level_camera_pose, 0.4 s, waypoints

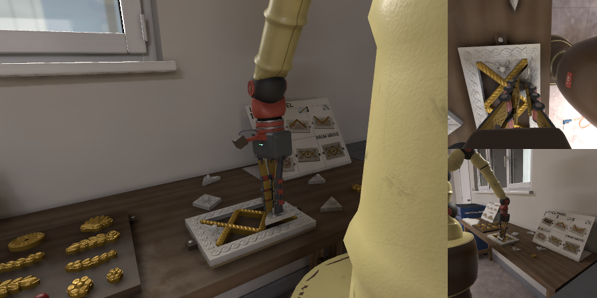R 110 293 525, 5 99 -11, 42 -12 -90, 11. Base. Camera 1160, -1 27 96, 100 5 0
R527573381505599489542488410011 B500500500

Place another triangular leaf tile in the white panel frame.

R527575382506599488541487410000
